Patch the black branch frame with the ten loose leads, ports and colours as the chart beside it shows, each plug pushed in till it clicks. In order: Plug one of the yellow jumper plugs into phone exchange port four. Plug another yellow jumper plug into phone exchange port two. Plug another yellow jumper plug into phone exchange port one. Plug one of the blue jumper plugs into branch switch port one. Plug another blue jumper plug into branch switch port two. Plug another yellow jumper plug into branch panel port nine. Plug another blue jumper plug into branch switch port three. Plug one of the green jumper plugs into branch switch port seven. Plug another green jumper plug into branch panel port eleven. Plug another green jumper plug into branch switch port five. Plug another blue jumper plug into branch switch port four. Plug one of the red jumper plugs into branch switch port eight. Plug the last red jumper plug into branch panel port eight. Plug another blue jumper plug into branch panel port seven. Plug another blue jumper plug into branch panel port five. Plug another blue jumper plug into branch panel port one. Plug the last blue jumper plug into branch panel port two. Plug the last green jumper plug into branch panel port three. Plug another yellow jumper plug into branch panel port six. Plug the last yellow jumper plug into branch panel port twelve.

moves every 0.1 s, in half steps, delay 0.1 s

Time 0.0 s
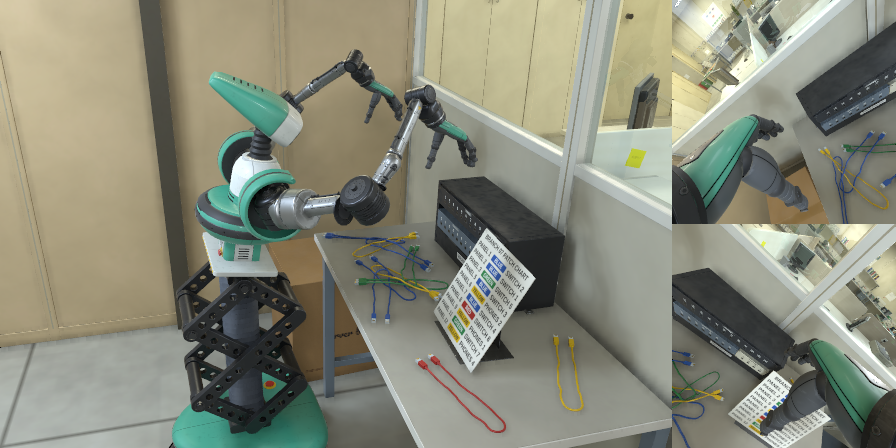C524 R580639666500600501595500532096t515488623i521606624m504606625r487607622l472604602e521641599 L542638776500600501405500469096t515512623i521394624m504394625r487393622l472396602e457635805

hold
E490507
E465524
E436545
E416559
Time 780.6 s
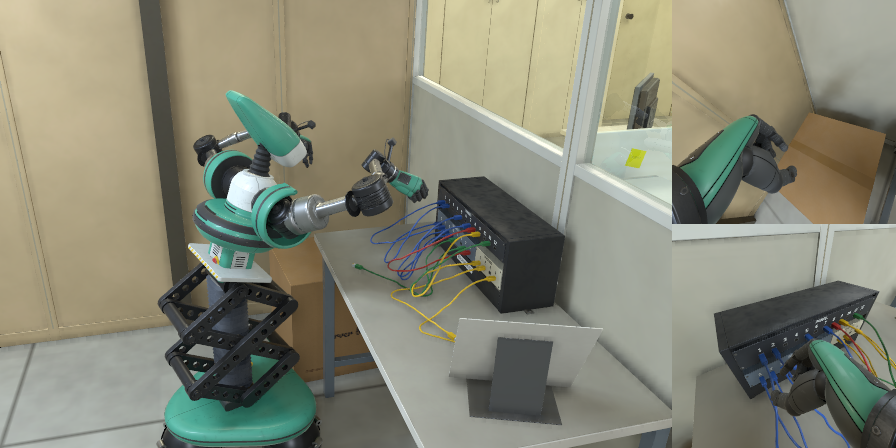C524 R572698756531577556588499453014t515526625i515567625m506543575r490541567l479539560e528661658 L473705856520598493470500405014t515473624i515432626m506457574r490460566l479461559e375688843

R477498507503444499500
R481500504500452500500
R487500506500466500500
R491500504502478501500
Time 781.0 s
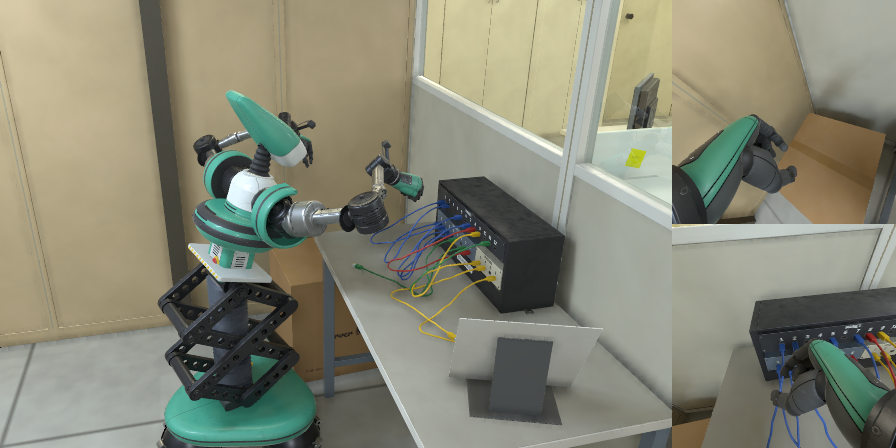C524 R566697758509577564599498488014t515526625i515567625m506543575r490541567l479539560e525669646 L473705856520598493470500405014t515473624i515432626m506457574r490460566l479461559e375688843

R496498502502488501500
hold
hold
hold
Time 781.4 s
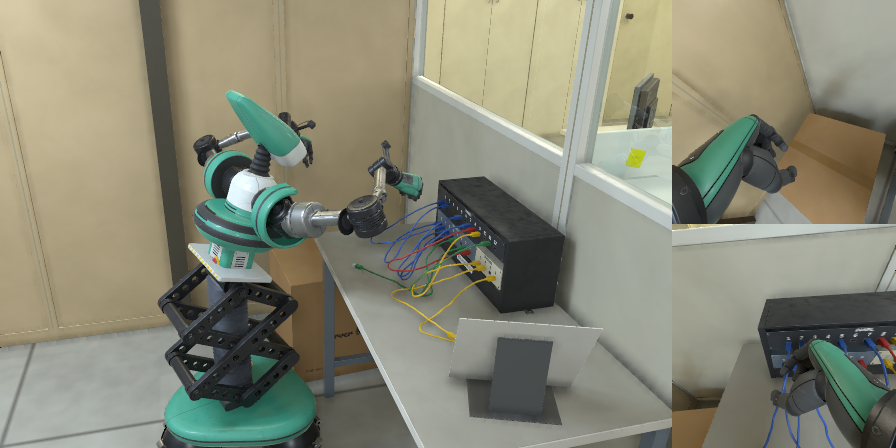C524 R565697758504576565600498496014t515526625i515567625m506543575r490541567l479539560e524671644 L473705856520598493470500405014t515473624i515432626m506457574r490460566l479461559e375688843

B499497496
R498500499 B497489483
B493478465
B490469449
B487462439
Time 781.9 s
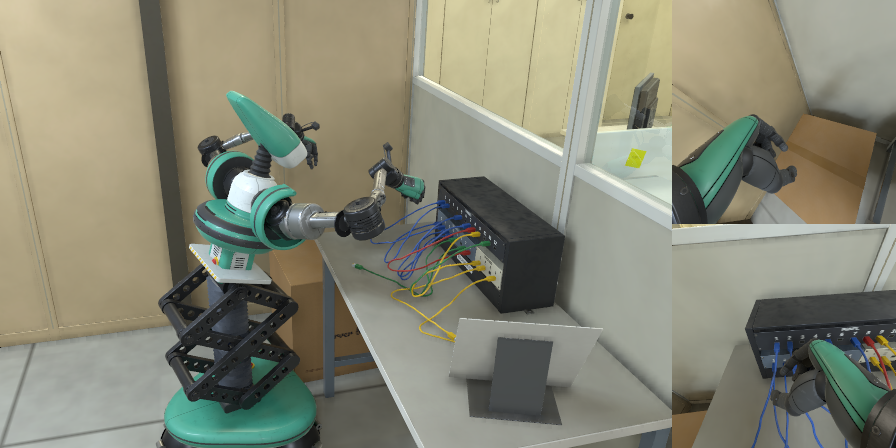C524 R568697748507577564600498491014t515526625i515567625m506543575r490541567l479539560e522671634 L481705850520598492465499406014t515473624i515432626m506457574r490460566l479461559e383688841

B486459435
B486461437
B488467445
B492475458
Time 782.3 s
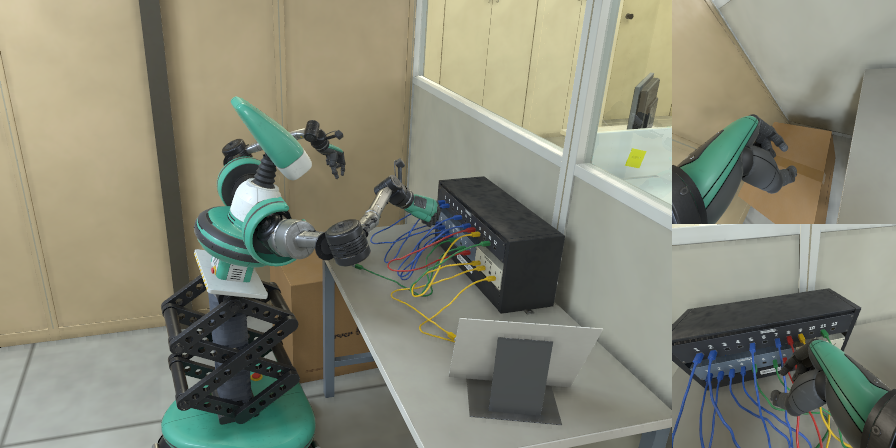C524 R575698702518576562596499473014t515526625i515567625m506543575r490541567l479539560e509671600 L507705818518598489449500414014t515473624i515432626m506457574r490460566l479461559e409688828

B496486477
hold
hold
hold
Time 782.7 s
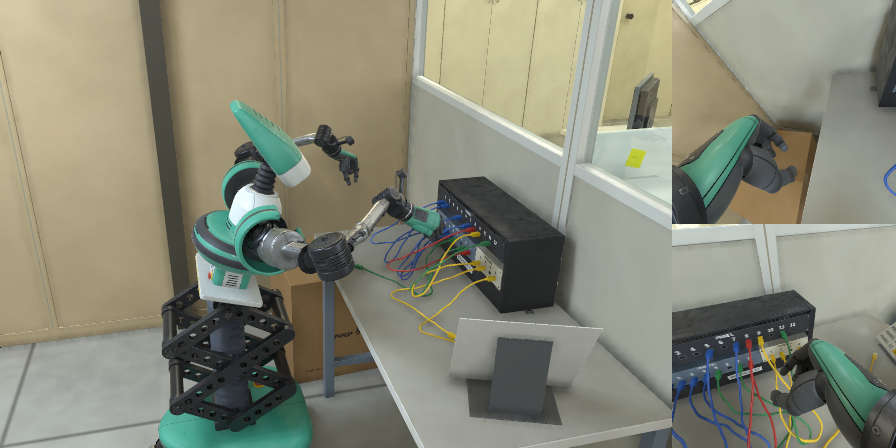C524 R575698682523576561594499466014t515526625i515567625m506543575r490541567l479539560e501671586 L516705803517598488443500418014t515473624i515432626m506457574r490460566l479461559e419688821

hold
hold
hold
hold
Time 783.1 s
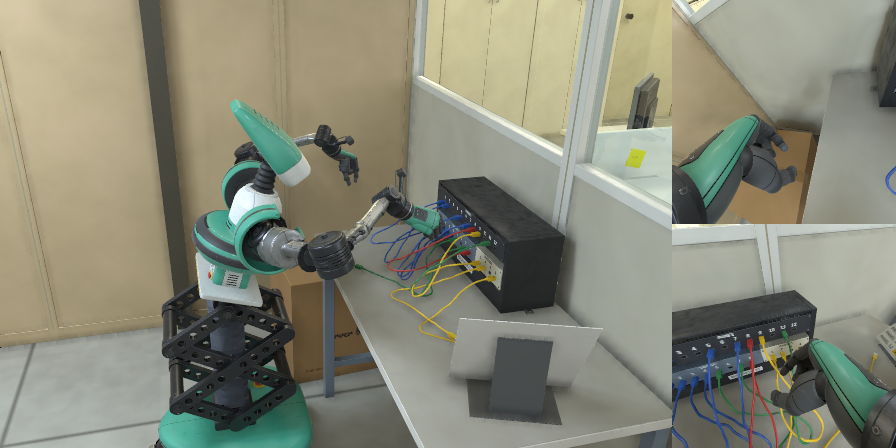C524 R575697683523576560594498466014t515526625i515567625m506543575r490541567l479539560e501671586 L516705804517598488443500418014t515473624i515432626m506457574r490460566l479461559e419688821

hold
hold
hold
R500484500500494500500
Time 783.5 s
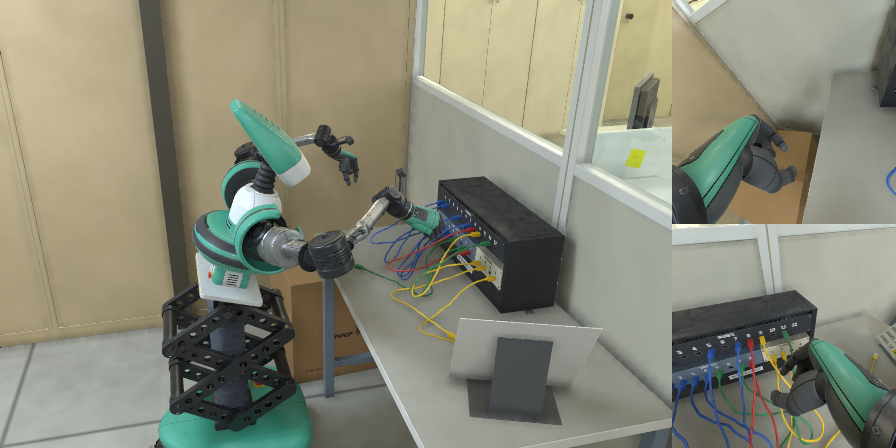C524 R575697683523576560594498466014t515526625i515567625m506543575r490541567l479539560e501671586 L516705804517598488443500418014t515473624i515432626m506457574r490460566l479461559e419688821

R500466500500488500500
R499444502500478500500
R495436505501468498500
R482448512501458498500
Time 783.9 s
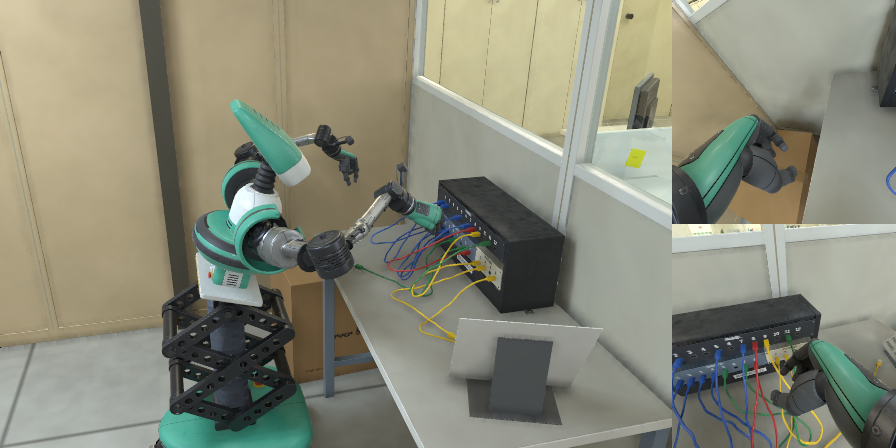C524 R574689684516576563597498477014t515526625i515567625m506543575r490541567l479539560e500671586 L516705804517598488443500418014t515473624i515432626m506457574r490460566l479461559e419688821

R467476524500452500500
R450522538502450501500
R437562549502450501500
R430588553502450499500e502526494
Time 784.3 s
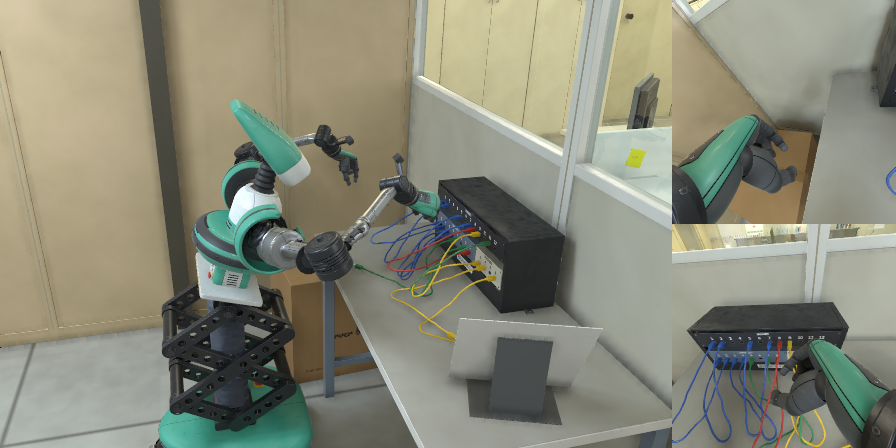C524 R567686688498576565600498506014t515526625i515567625m506543575r490541567l479539560e500672585 L516705804517598488443500418014t515473624i515432626m506457574r490460566l479461559e419688821

R429596557501450498500e510518503
R430602560500450500500e522516512
R432606560502450501500e532518521
R432606560502450501500
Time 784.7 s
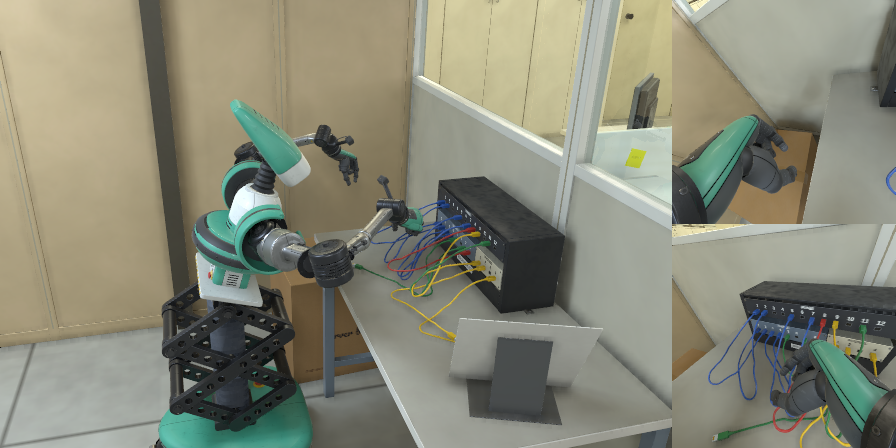C524 R552705700476576560592497540014t515526625i515567625m506543575r490541567l479539560e502677585 L516705804517598488443500418014t515473624i515432626m506457574r490460566l479461559e419688821

R434606559502450501500
R437600558500454500500
R442592553500462500500
R451576545500474500500
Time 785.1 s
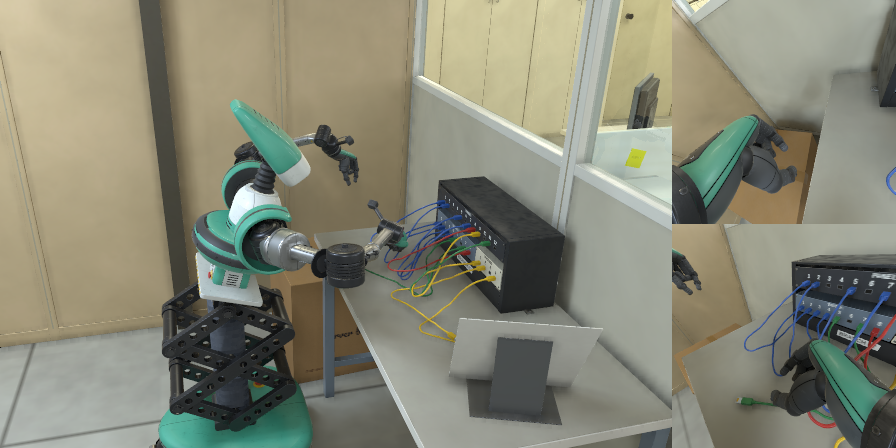C524 R538727712457576549572497569014t515526625i515567625m506543575r490541567l479539560e511682592 L516705804517598488443500418014t515473624i515432626m506457574r490460566l479461559e419688821

R460560533502484501500
R474538520502492501500e517508523
R485522510e509498513
R495508505e504496507
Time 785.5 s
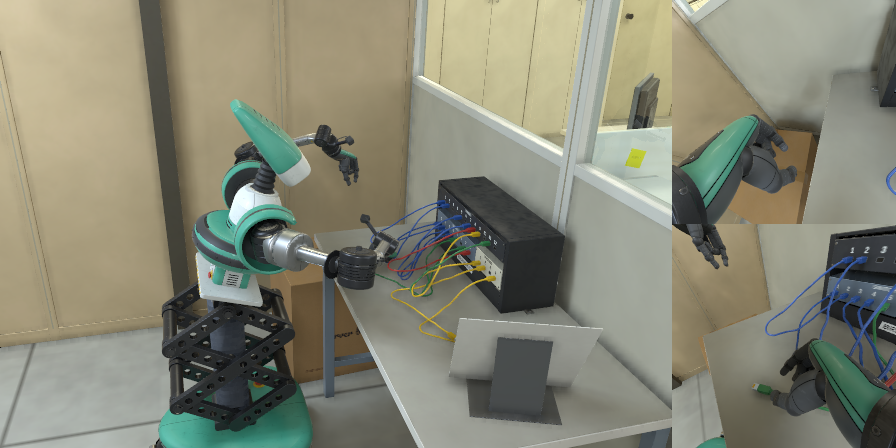C524 R530740719450575543562497578014t515526625i515567625m506543575r490541567l479539560e517687599 L516705804517598488443500418014t515473624i515432626m506457574r490460566l479461559e419687821

Re501500502
hold
hold
R493504504
R487512509499498498500
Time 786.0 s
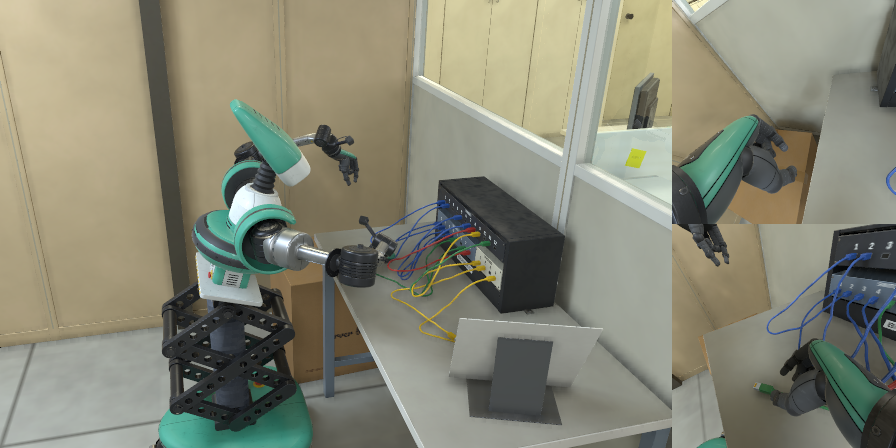C524 R529741720450575543562496578014t515526625i515567625m506543575r490541567l479539560e518686600 L516705804517598488443500418014t515473624i515432626m506457574r490460566l479461559e419687821

R481522516
R478530521t500505500i500497500
R479534517498500499500t500507500i500495500
R484530512i500495500
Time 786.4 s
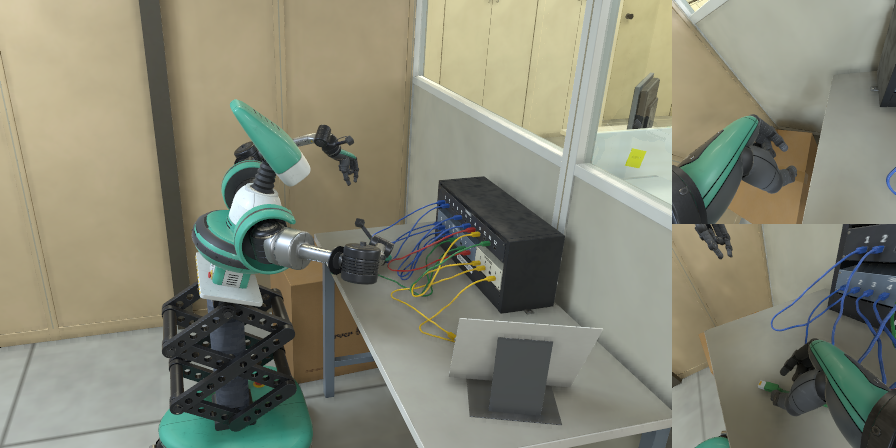C524 R526745723450576542561496579013t515527625i515567625m506543575r490541567l479539560e520686603 L516705804517598488443500418014t515473624i515432626m506457574r490460566l479461559e419687821

R492522506t499506500i500495500
R495516503t500505500i501495500
R498510501t500506500i501495500
R498506499t501505498i501495498r500500499
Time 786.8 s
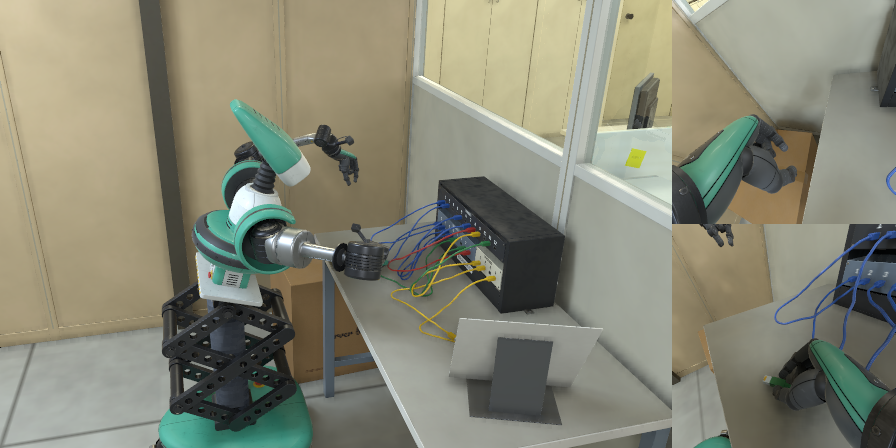C524 R524750725451576541561497579003t515534625i515561626m506543575r490541567l479539560e521685606 L516705804517598488443500418014t515473624i515432626m506457574r490460566l479461559e419687821

R498506499t501514495i502487495m500500497r500500497l500500498
Rt501522491i503478491
R500506500t501524490i504477490m500500497r500500497l501500497
Rm500500497r499500497
